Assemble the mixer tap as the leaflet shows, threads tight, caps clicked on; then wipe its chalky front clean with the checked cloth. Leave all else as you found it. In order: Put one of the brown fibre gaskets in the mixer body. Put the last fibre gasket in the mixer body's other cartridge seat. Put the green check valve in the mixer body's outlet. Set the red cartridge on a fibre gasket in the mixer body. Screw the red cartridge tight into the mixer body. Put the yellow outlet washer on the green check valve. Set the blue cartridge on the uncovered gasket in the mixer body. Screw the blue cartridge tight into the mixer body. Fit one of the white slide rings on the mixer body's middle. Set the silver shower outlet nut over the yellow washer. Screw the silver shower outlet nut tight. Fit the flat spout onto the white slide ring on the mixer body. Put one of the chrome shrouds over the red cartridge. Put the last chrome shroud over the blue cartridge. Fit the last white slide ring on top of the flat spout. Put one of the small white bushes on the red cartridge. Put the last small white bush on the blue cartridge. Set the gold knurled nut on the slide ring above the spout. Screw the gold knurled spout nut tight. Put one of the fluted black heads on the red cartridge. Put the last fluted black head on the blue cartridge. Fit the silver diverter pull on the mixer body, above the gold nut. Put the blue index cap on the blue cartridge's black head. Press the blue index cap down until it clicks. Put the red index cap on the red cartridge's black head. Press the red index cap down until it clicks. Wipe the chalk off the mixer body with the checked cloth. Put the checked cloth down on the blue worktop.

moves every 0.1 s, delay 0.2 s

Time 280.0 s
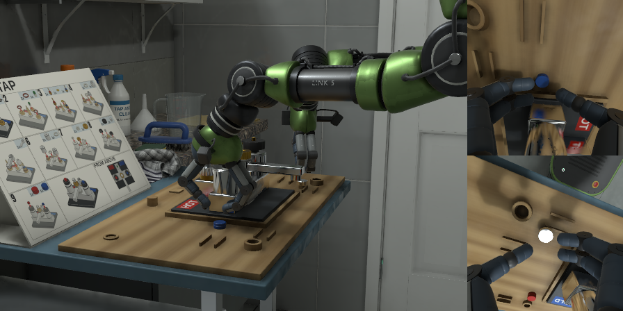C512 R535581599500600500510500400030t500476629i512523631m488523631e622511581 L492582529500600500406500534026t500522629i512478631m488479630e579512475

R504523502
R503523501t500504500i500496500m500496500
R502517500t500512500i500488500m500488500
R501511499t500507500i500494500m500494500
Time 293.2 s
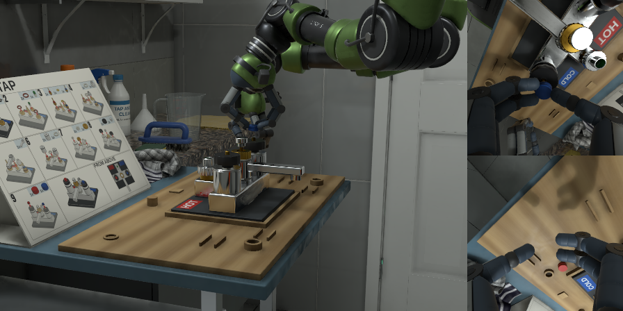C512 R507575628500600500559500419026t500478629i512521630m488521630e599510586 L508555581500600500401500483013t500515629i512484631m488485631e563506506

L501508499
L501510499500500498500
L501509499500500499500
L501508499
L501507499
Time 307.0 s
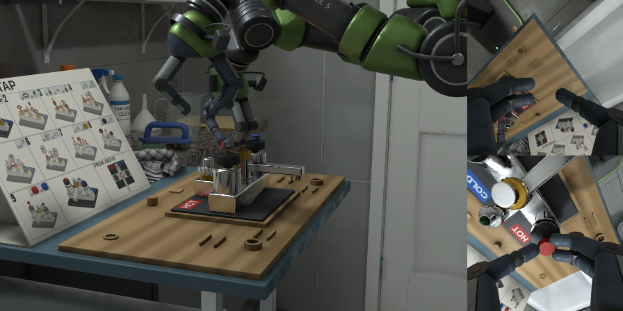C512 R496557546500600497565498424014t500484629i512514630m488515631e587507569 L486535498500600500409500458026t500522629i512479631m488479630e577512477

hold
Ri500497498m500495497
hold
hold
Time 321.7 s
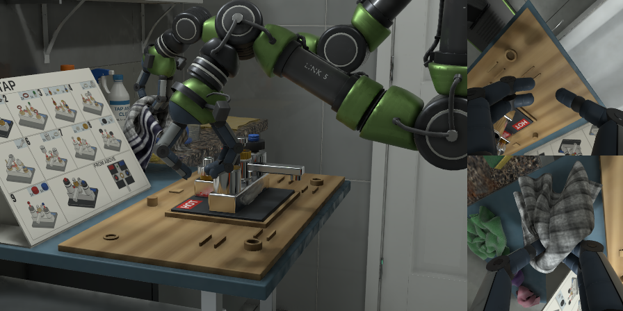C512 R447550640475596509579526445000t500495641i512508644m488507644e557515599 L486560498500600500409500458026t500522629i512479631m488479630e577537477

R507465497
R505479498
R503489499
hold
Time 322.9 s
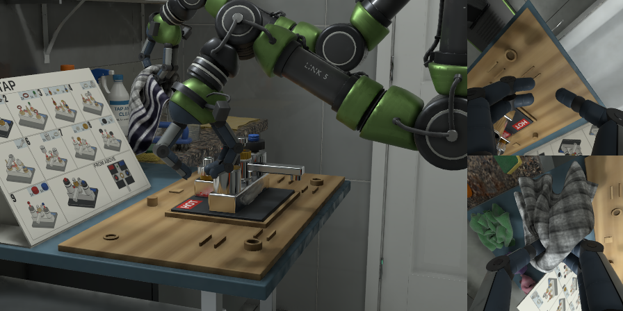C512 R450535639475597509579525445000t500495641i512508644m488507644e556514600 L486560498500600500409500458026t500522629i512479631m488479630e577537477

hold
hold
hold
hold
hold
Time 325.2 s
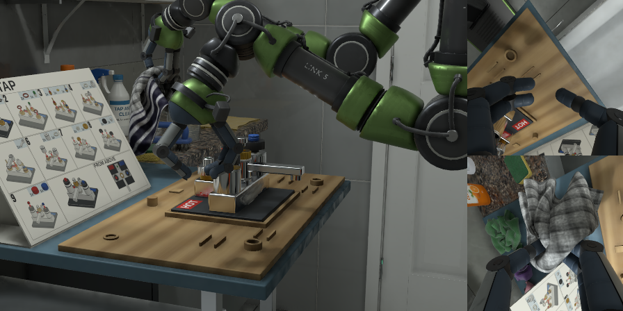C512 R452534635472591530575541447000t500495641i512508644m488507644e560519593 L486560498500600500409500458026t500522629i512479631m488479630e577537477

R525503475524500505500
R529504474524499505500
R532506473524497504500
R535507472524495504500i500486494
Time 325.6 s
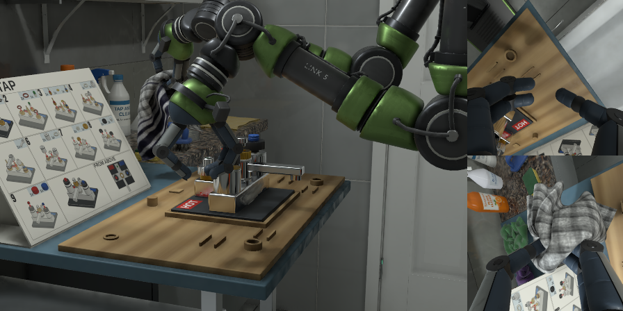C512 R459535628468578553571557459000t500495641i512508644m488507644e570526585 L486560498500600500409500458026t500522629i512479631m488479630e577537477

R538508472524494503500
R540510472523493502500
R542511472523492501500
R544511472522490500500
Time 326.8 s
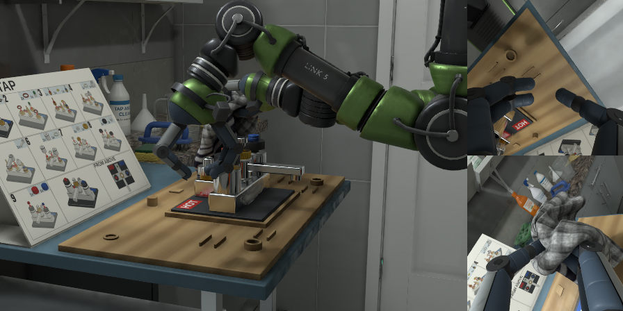C512 R498544602444526578571564530000t500495641i512507644m488507644e624536583 L486560498500600500409500458026t500522629i512479631m488479630e577537477

R551513478518484494500
R551512479517484494500
R551513481517484493500
R549512482516484493500
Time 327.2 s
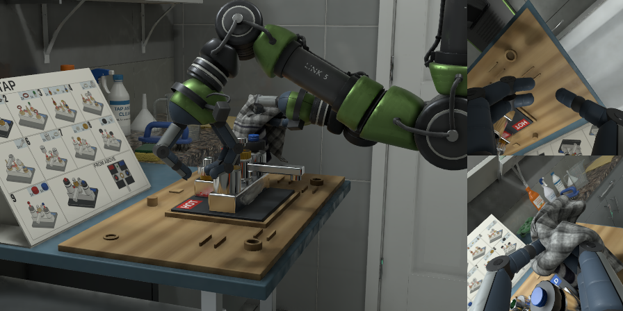C512 R514548595432515572568551553000t500495641i512507644m488507644e642532590 L486560498500600500409500458026t500522629i512479631m488479630e576537477

R543510485514485494500
R534509488511488495500
R519517489511493495500
R506528489512497495500
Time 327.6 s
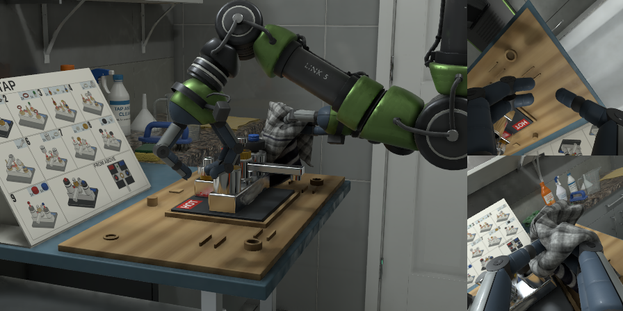C512 R529552589421509561560535572000t500495641i512507644m488507644e656525599 L486560498500600500409500458026t500522629i512479631m488479630e576537477

R495539488514500494500
R490545487515502494500
R488547486515503494500
R487547486515503494500
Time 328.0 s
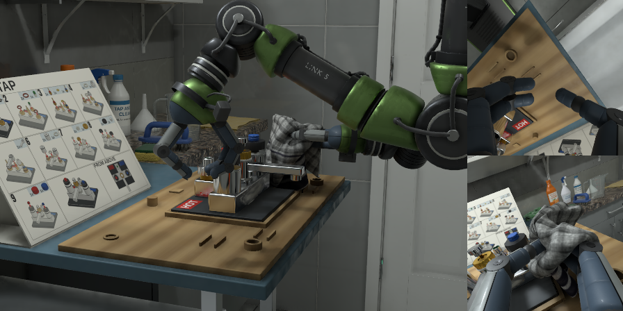C512 R531561585419506559559522578000t500495641i512507644m488507644e656524603 L486560498500600500409500458026t500522629i512479631m488479630e576537477

R486542488513503494500
R484536490511502495500
R484525493
R485515496504500498500
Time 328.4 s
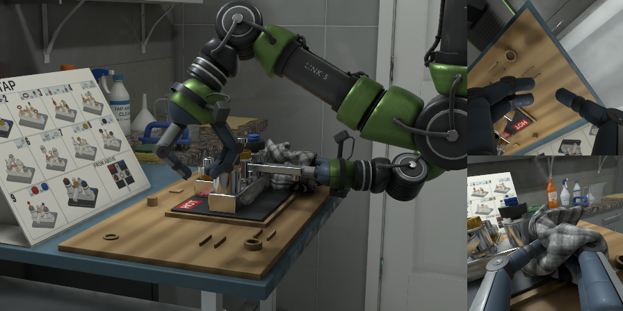C512 R527576581422501562562505578000t500495641i512507644m488507644e645530600 L486560498500600500409500458026t500522629i512479631m488479630e576537477

R490507498
hold
hold
hold
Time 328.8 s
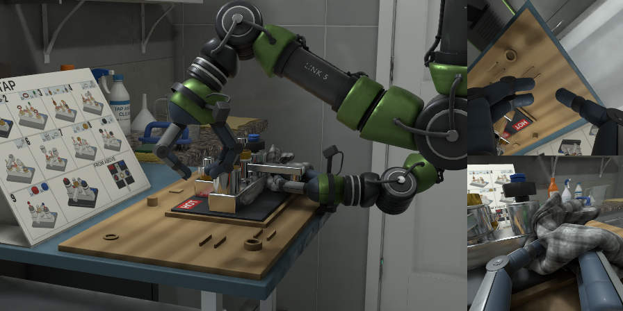C512 R522581580422499562562500578000t500495641i512507644m488507644e638532595 L486560498500600500409500458026t500522629i512479631m488479630e576537477

hold
R496499497499499500500
R492499494499498500500
R489499488500497500500
R490499483500496500500
R490499477500495500500
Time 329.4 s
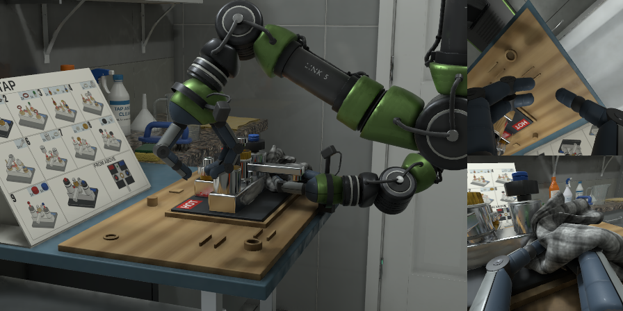C512 R521581579421500562562500579000t500495641i512507644m488507644e638533594 L486560498500600500409500458026t500522629i512479631m488479630e576537477

R489499473500494500500
R488500471500494500500
R488499470500493500500
R488499470500493500500
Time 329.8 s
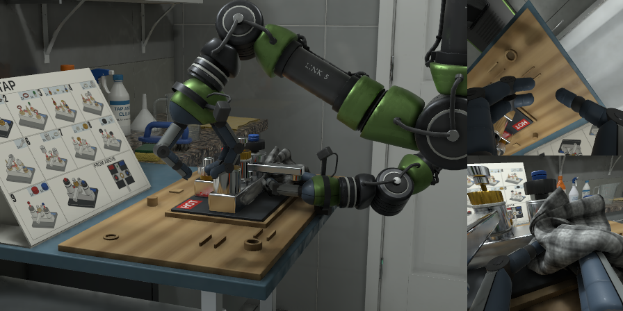C512 R518581573419500558558500581000t500495641i512507644m488507644e634534594 L486560498500600500409500458026t500522629i512479631m488479630e576537477

R488499470500493500500
R488499470500493500500
R488499470500493500500
R487499469500493500500
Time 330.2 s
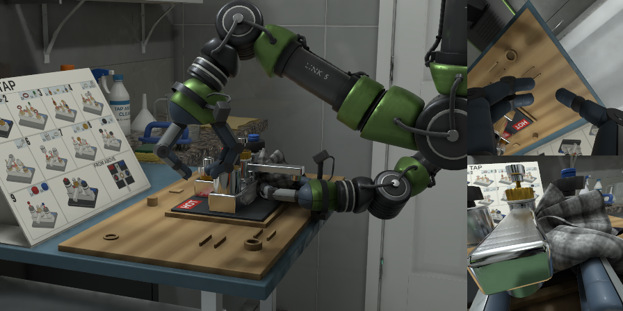C512 R514581564415500552552500585000t500495641i512507644m488507644e630535592 L486560498500600500409500458026t500522629i512479631m488479630e576537477

R487499469500494500500
R487499470500494500500
R487499470500493500500
R486499470500493500500
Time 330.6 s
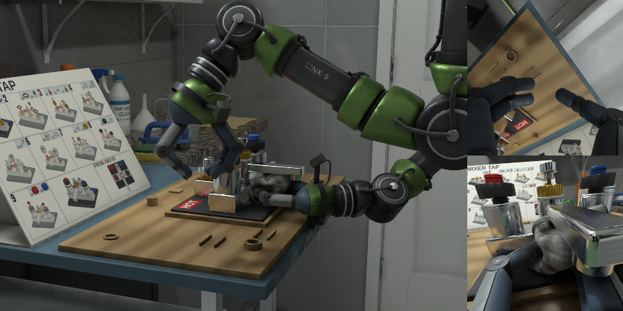C512 R511581554411500546546500589000t500495641i512507644m488507644e625536590 L486560498500600500409500458026t500522629i512479631m488479630e576537477

R487499471500493500500
R487499473500494500500
R489499479500495500500
R494499493500498500500
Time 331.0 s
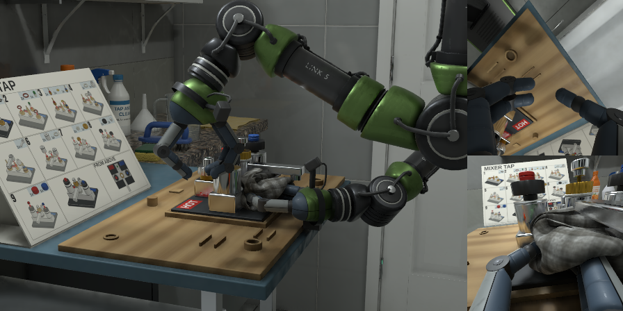C512 R507581544408500540540500592000t500495641i512507644m488507644e621536587 L486560498500600500409500458026t500522629i512479631m488479630e576537477

R500499507499501500500
R505499520499504501500
R508500528500505501500
R510500532500506501500
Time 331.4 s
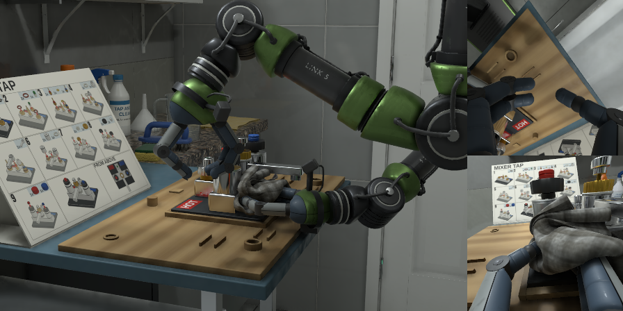C512 R506581540407500537537500593000t500494641i512507644m488507644e619536585 L486560498500600500409500458026t500522629i512479631m488479630e576537477

R511500533500507500500
R511499533500507500500
R511500534500507500500
R511500534500507500500
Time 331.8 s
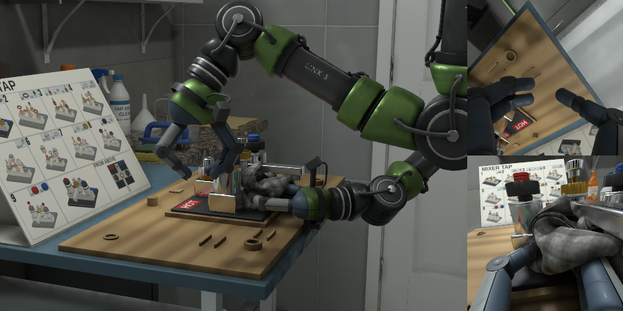C512 R509581548409500542542500591000t500495641i512507644m488507644e623536588 L486560498500600500409500458026t500522629i512479631m488479630e576537477

R512500533500507500500
R512499533500507501500
R512499533500507501500
R512499533500507501500
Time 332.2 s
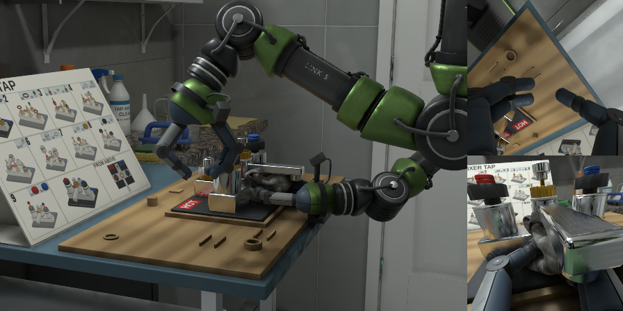C512 R512581559413501549549500587000t500495641i512507644m488507644e628535591 L486560498500600500409500458026t500522629i512479631m488479630e576537477

R512500533500507500500
R512500533500507500500
R512500532500507500500
R511500529500506500500
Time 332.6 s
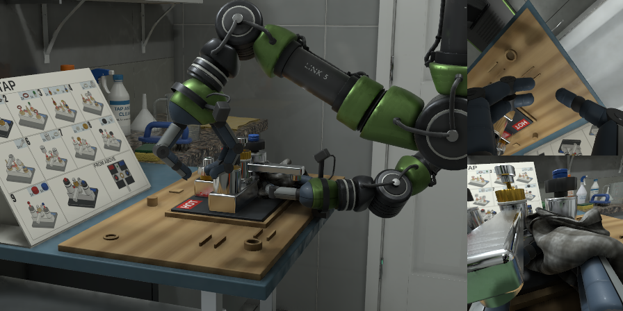C512 R516581569416500555555500584000t500495641i512507644m488507644e633534593 L486560498500600500409500458026t500522629i512479631m488479630e576537477

R510499524501506500500
R511499518
R514497512500504500500
R517497508
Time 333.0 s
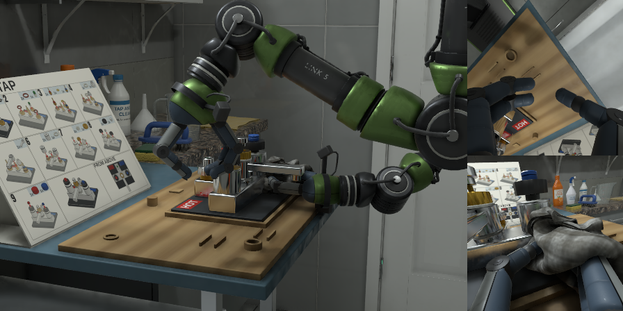C512 R520581578420500561561500580000t500495641i512507644m488507644e637533594 L486560498500600500409500458026t500522629i512479631m488479630e576537477

R518496506500503500500
R517497505
R514497504
R510498503
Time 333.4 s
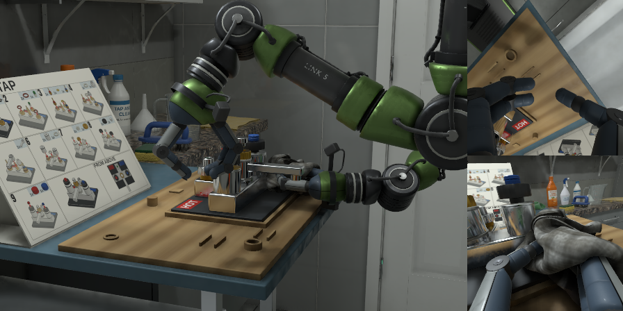C512 R524580582423501563563500577000t500495641i512507644m488507644e640532596 L486560498500600500409500458026t500522629i512479631m488479630e576537477

hold
hold
hold
hold
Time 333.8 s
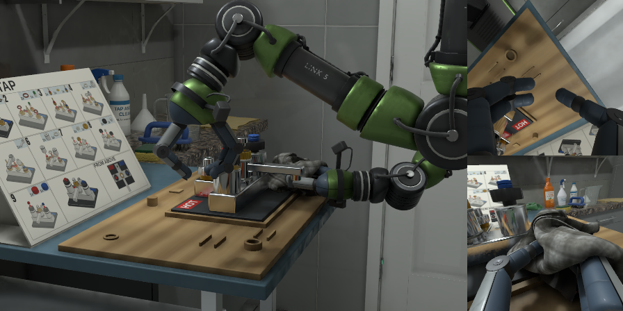C512 R528579583423500564564500577000t500495641i512507644m488507644e642531598 L486560498500600500409500458026t500522629i512479631m488479630e576537477

hold
R500500499
hold
hold
R501499499
R501499499
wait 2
R502492501498500501500
R504483502495499503500
R507471505491498504500
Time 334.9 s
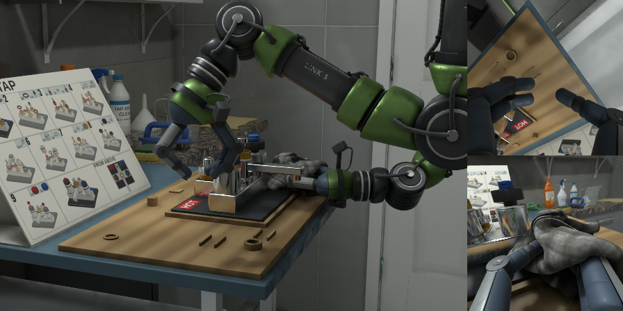C512 R528579583423500564564500577000t500495641i512507644m488507644e642531599 L486560498500600500409500458026t500522629i512479631m488479630e576537477

R509461507487497506500
R511453508485496507500
R511449508484496507500
R511451508485496507500
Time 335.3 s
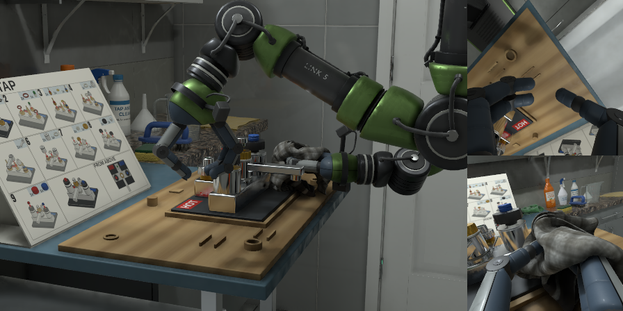C512 R529570584422504562562511577000t500495641i512507644m488507644e647528601 L486560498500600500409500458026t500522629i512479631m488479630e576537477

R508456508486497506500
R498468508489501506500
R485479508490505506500
R470486511489510506500
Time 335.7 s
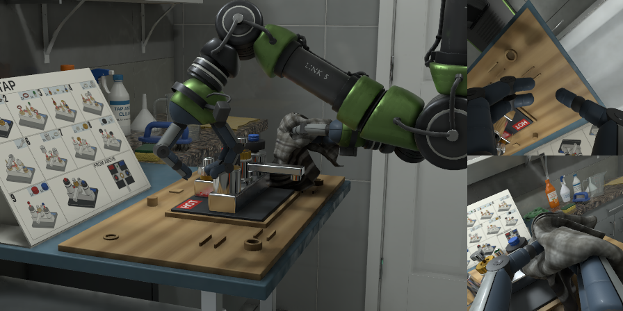C512 R532555587419509558558528576000t500495641i512507644m488507644e658523603 L486560498500600500409500458026t500522629i512479631m488479630e576537477

R459489514487513507500
R452488517486516507500
R450487519485516508500
R449486521484516507500
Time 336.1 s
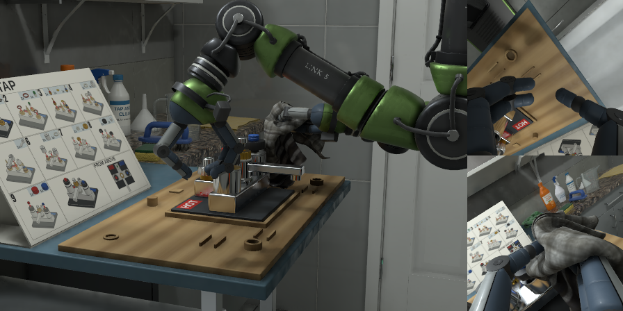C512 R523551591425511565563542566000t500495641i512507644m488507644e655526597 L486560498500600500409500458026t500522629i512479631m488479630e576537477

R450486522483516507500
R450486523482516506500
R450485524481515506500
R450485525481514505500
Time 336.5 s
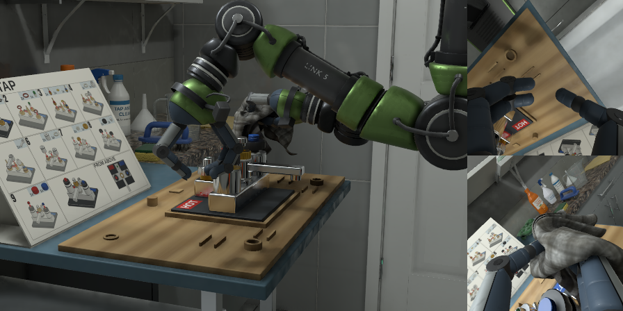C512 R507547598437518575569557545000t500495641i512507644m488507644e639533588 L486560498500600500409500458026t500522629i512479631m488479630e576537477

R451485526480514504500
R452485527480513503500
R452485527479513503500
R453485528479512502500
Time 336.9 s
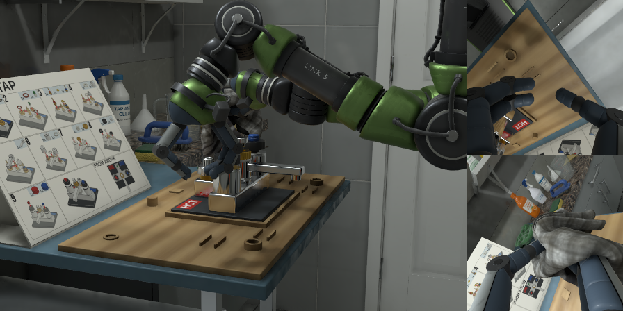C512 R490543606448531579571568520000t500495641i512507644m488507644e619536582 L486560498500600500409500458026t500522629i512479631m488479630e576537477

R455485529478511501500
R457486529478510500500
R459487529477508500500
R461488529477507499500
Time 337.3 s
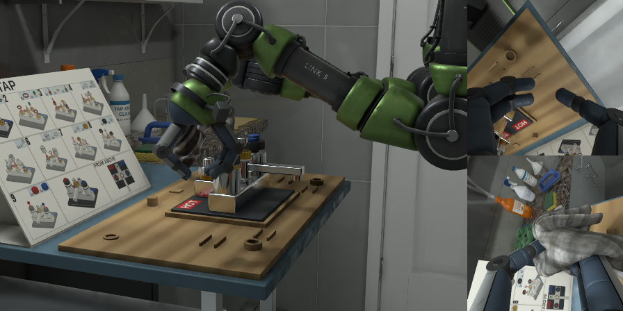C512 R475539615458549576571571494000t500495641i512507644m488507644e599535579 L486560498500600500409500458026t500522629i512479631m488479630e577537477

R463489529477506498500
R466490529477505497500
R470492528476503496500
R474493527476501496500
